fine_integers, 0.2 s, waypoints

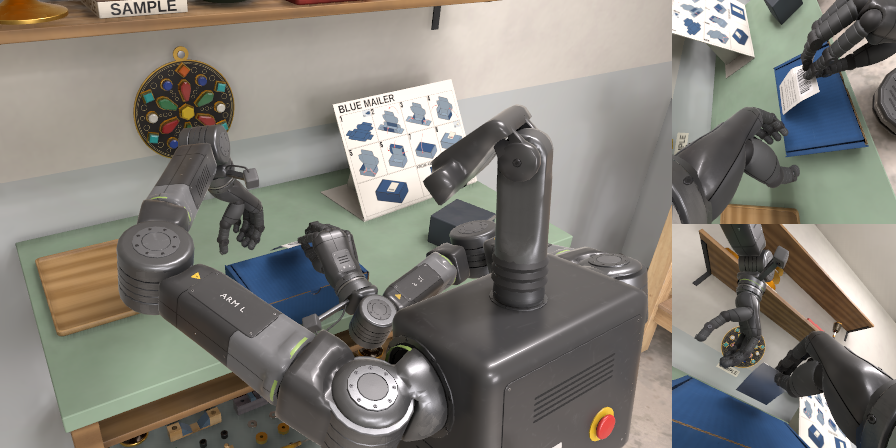R 526 30 955, 95 -4 -31, 31 -2 95, 0, tips 15 40 124, 21 50 126, 5 51 124, -12 47 121, -27 49 109. L 604 135 939, -8 26 -96, -30 92 27, 50, tips 15 -14 124, 21 -80 125, 4 -79 126, -12 -80 121, -28 -82 110. Base. Camera -316 526 1569, 72 -48 -51, -54 -84 4
52636,2958,95499,14636,13945,10164,0,1518,3980,12402,2078,5038,12564,488,5097,12393,-1182,4673,12056,-2738,4937,10947,60439,13539,93918,4861,-30401,-4149,5020,1477,-1416,12429,2126,-7956,12514,368,-7916,12567,-1211,-7965,12141,-2766,-8163,10957,0,0,0

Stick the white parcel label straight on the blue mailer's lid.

52444,3020,93151,14803,14073,10075,0,1620,5195,11990,1983,4274,12300,506,4536,12104,-1182,4676,12054,-2731,4934,10947,60441,13542,93909,4861,-30400,-4158,5020,1469,-1377,12443,2132,-7945,12558,371,-7932,12571,-1234,-8012,12149,-2823,-8102,10952,-2,-17,3
